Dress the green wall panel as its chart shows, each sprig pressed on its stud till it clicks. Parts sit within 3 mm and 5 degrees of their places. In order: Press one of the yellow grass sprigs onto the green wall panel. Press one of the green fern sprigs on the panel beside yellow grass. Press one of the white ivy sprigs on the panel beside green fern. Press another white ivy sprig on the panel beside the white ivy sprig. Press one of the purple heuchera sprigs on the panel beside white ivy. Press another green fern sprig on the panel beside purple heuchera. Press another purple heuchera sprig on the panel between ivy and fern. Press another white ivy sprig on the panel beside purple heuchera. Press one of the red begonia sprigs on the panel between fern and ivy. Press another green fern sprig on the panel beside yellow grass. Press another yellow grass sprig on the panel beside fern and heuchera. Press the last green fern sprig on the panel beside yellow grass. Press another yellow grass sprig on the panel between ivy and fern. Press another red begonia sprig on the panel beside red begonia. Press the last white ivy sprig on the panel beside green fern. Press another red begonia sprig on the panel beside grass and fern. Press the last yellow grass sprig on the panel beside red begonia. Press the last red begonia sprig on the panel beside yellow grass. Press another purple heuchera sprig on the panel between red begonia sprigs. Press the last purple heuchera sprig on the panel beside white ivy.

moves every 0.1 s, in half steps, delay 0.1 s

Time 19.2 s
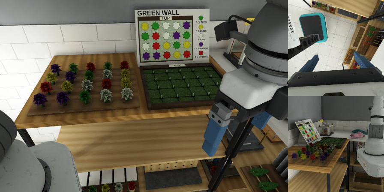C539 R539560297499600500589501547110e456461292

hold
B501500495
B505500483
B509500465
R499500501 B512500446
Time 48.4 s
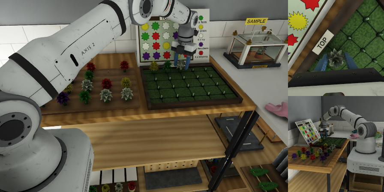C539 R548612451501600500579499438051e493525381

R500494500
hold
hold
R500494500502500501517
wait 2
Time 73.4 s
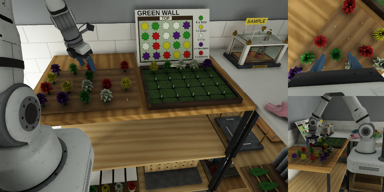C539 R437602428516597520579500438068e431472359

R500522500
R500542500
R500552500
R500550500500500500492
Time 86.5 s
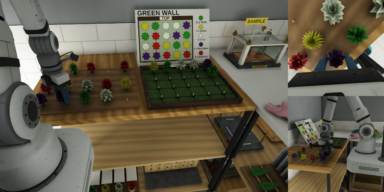C539 R420613385500600500579500438051e426469352

R518426504
R540422513
R563426521
R584448529
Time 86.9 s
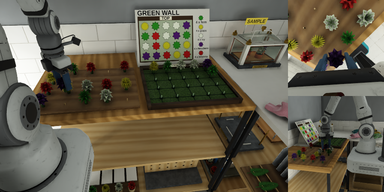C539 R429595388499600500579501438051e432461334

R597474533
R605492535
R607498536
R607502536
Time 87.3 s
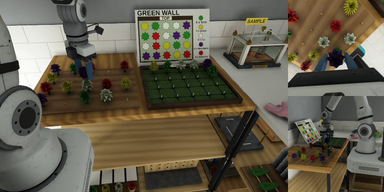C539 R447592395499600500579501438051e437462335

R607502536
R607502536
R607502536
R607504536
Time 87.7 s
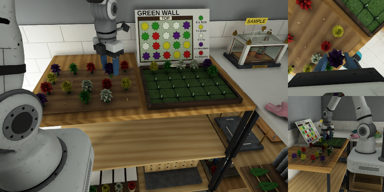C539 R470591403499600500579501438051e446465342

R605504535
R605502535
R607502536
R607502536
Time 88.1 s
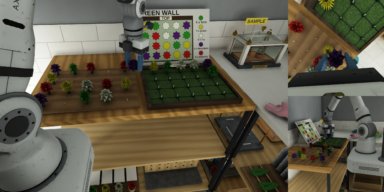C539 R493592411499600500579501438051e457470350

R605502535499500497500
R603502534
R605502535
R605500535
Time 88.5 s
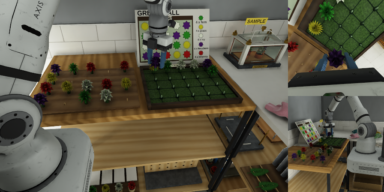C539 R519592420499600499579500438051e473481358

R603500534
R603500534
R605502535
R605502535
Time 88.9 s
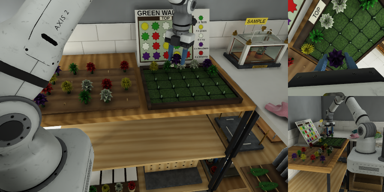C539 R538592426499600499579500438051e482491363

R602504533
R592510531
R578518526
R559522520
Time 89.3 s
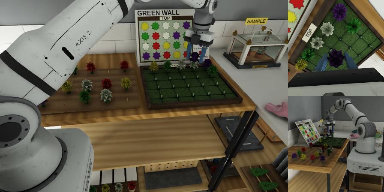C539 R561594434499600499579500438051e498514371

R540522513
R519512507
R505504503
hold
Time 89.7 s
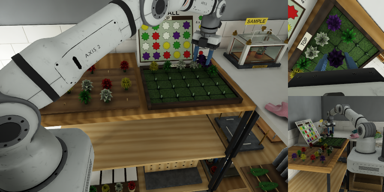C539 R567597436500600499579500438051e501523372

hold
R501524503
R501550503
R502554501
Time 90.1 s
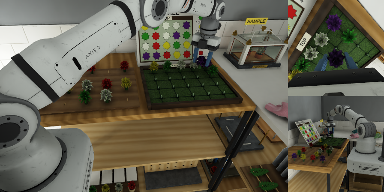C539 R567601436500600500579500438051e501524372

R500542500
R498530499
R500526500
R500530500
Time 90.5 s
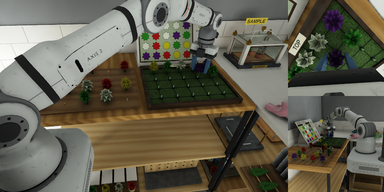C539 R567610436500600499579500438051e503529374

R500536500
R500526500
R499522502
R499510502
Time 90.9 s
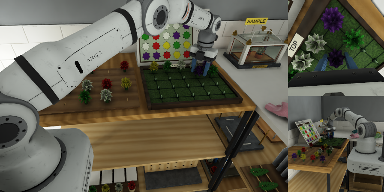C539 R567612436500600500579500438051e503530374

R499498502
R499494502
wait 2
R499494502502500501517
hold
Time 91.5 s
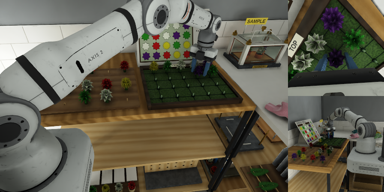C539 R567612436500600499579500439051e503529374

hold
hold
hold
hold
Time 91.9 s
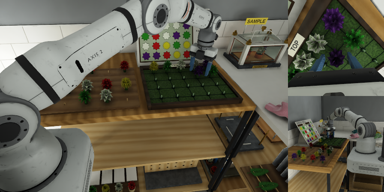C539 R567611436500600500579500439068e503529374

hold
hold
R500476500
R496452498
R478440490
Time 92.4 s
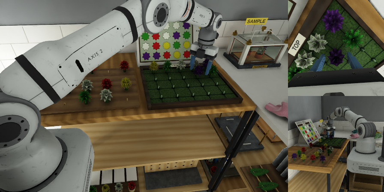C539 R567608437500600500579500439068e503528373

R456444481
R428458470
R409474463
R400488459
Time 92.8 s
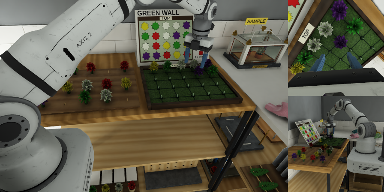C539 R555598431500600500579500439068e496511369

R398496458
R399500456
R399498456
R398498458
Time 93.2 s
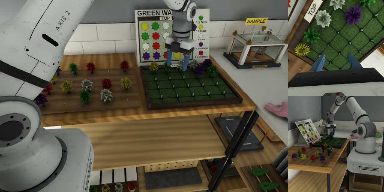C539 R533597422500600500579500439068e483491363

R400500459
R400500459
R398498458
R399498456
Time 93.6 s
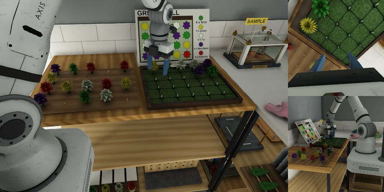C539 R509597411500600500579500438068e468477355

R401500457
R400500459
R398500458
R398502458
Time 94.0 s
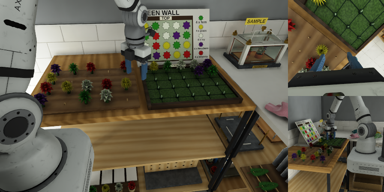C539 R490597403500600500579500438068e459471349

R402508459
R414514463
R426520469
R442520477
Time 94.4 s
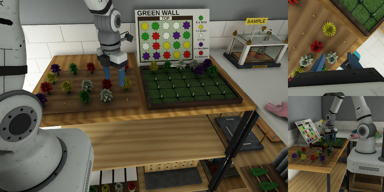C539 R470599394501600500579499438068e449466343

R459516485
R478510491
hold
hold
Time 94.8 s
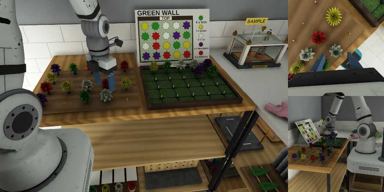C539 R462602391500600500579500438068e446465343

hold
R500522500
R501544498
R502554501
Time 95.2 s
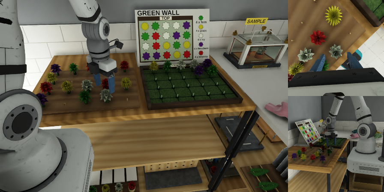C539 R462605391500600500579500438068e446466345

R500550500500500500492
R500536500
R500522500
R500510500
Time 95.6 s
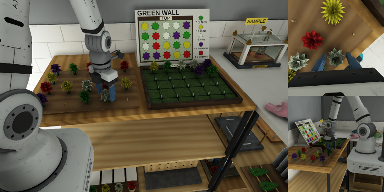C539 R462615391500600499579500438060e450471354

hold
hold
R500500500500500500480
hold
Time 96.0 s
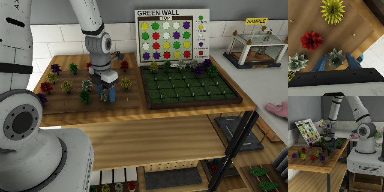C539 R462616391500600500579500438053e450472356

hold
hold
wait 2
R500480500
R502458501
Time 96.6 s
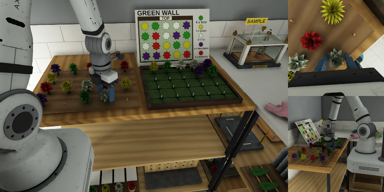C539 R462615391500600499579500438051e450471354

R508438502
R518426509
R541420520
R561426529
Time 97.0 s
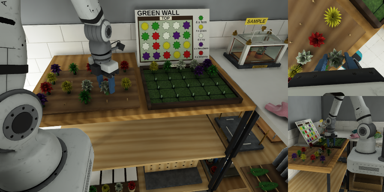C539 R464603392500600500579500439051e447466345

R581450539
R596476546
R601492548
R604498548
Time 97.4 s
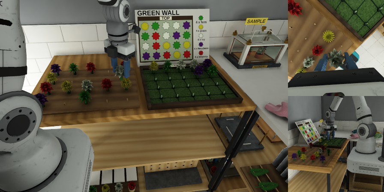C539 R483592401499600499579500438051e455468345

R602500547
R601502548
R603502549
R603502549
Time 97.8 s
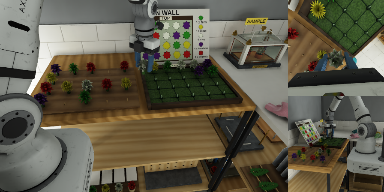C539 R503592411499600499579500438051e464473352

R601500548
R601500548
R601500548
R599504548
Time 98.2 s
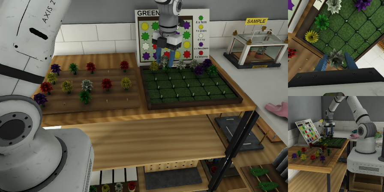C539 R525592422499600499579500439051e476484360

R589512541
R576520536
R558522528
R540520519
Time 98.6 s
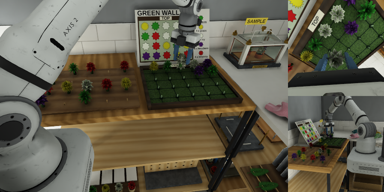C539 R546595432499600499579500439051e490502369

R520512510
hold
hold
hold
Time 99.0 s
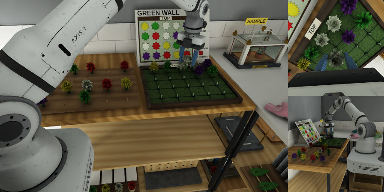C539 R550597434500600500579500439051e491505370

R500526500
R500550500
R500554500
R500542500
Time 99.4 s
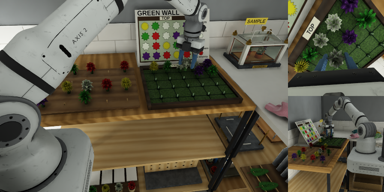C539 R550603434499600500579500439051e492508371

R498530499
R500524500
R500530500
R500536500
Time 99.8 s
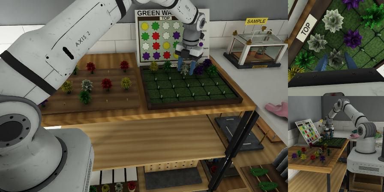C539 R550611434500600500579500438051e494512373

R499526502
R497522501
R497510501
R497498501
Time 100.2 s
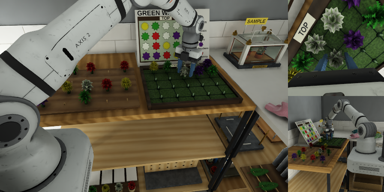C539 R550612434501600499579499438051e494512373

R498494499
hold
hold
R499494502501500503517
hold
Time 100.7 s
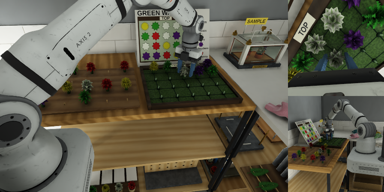C539 R550612434501600499579499439051e494512373

hold
R498496499
hold
hold
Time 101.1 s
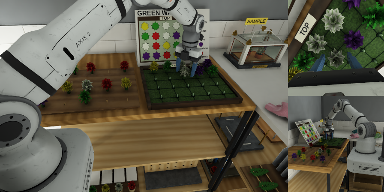C539 R550611434500600499579500439068e494512373

hold
hold
R500476500
R497454501
R478440505
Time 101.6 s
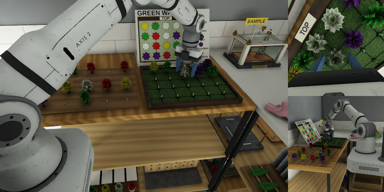C539 R550610434500600500579500439068e493511372

R455442511
R428458521
R408476525
R398490528
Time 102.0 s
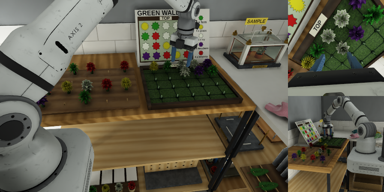C539 R540598436500600500579500439068e487502371

R396496528
R398500528
R398500528
R396500528
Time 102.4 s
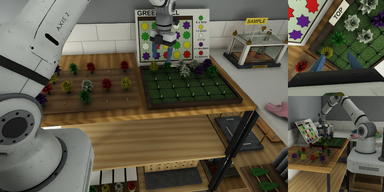C539 R515597443500600500579500439068e472493373

R396498528
R396502528
R398508527
R411516524
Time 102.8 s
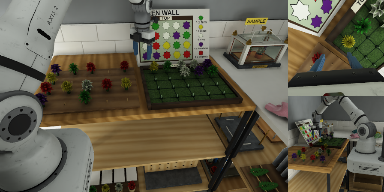C539 R492597449500600499579499438068e461490376

R423520521502500501500
R441520516
R457516511
R478508505
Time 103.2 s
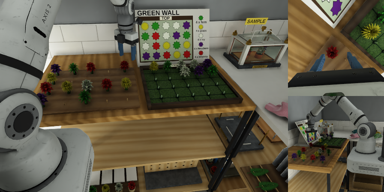C539 R477601453500600500579500438068e455491379

R493502501
hold
hold
R500520500
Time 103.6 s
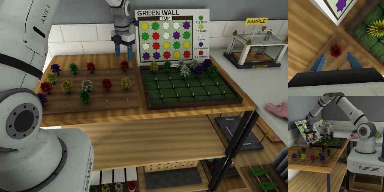C539 R475602453500600500579500438068e454491379

R500544500
R502554501
R500552500500500500492
R500536500
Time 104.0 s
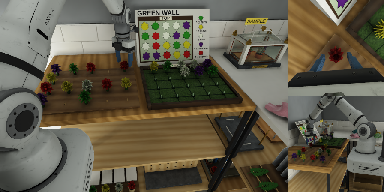C539 R476611453500600500579500438068e455495382

R500522500
R500508500
hold
R500500500500500500480
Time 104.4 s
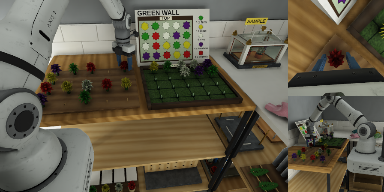C539 R475616453500600500579500438060e456498384

hold
hold
hold
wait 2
R500480500
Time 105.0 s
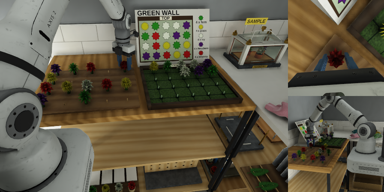C539 R475616453500600500579500438052e456498384

R501458498
R509438495
R520426492
R544420483
